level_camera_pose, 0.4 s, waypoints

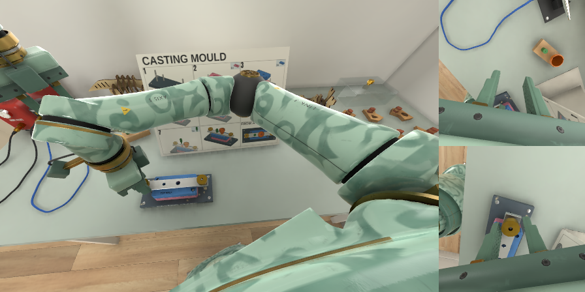R -196 358 146, 0 100 0, -56 0 83, 35. L -362 232 265, 0 100 0, 58 0 81, 38. Base. Camera 430, 0 81 59, 100 0 0
R451589287500600500444500583035 L409558316500600500558500581038 B500500500

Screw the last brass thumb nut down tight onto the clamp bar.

R451590286500600500400501506035
